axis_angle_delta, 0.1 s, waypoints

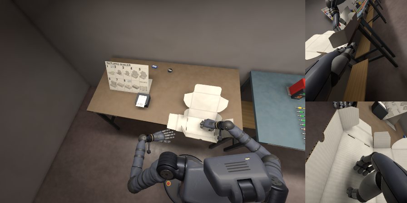R 426 -31 858, 0 -2 -100, 26 96 -2, 45, tips 15 18 124, 21 79 125, 4 77 125, -13 77 122, -28 78 109. L 283 299 809, 24 -28 -93, -34 87 -35, 28, tips 55 -104 75, 26 -140 101, 4 -154 102, -18 -142 101, -40 -123 85. Base. Camera 44 220 2022, 42 19 -89, 23 -97 -10

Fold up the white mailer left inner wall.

right position: -0.1 -0.2 -1.3; rotation: -0.90 0.42 0.07 1.8; gripper: 5.2; thumb: 0.0 0.0 0.0; index: 0.0 1.2 0.0; middle: 0.0 0.0 0.0; ring: 0.0 0.0 0.0
left position: -0.3 -0.1 -0.8; rotation: 0.13 -0.35 0.93 4.3; gripper: 2.8; thumb: 0.0 0.0 0.0; index: 0.0 -0.3 -0.4; middle: 0.0 0.0 0.0; ring: 0.0 -0.3 -0.4; little: 0.0 0.0 0.0
base: 0.0 0.0 0.0
